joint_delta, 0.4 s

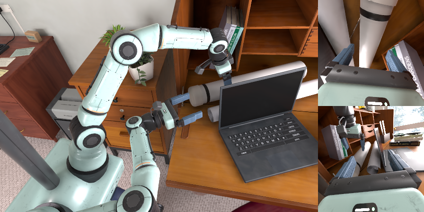R joints -27 83 58 102 0 -85 101, 247 386 156, 78 63 5, 63 -78 0, 94. L joints 47 15 17 73 -32 56 5, 334 589 146, 15 35 -93, -51 83 23, 94. Torso joints 179. Camera 365 -129 726, -31 62 -73, 94 32 -12

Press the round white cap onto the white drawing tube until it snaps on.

L498498500496502507498500
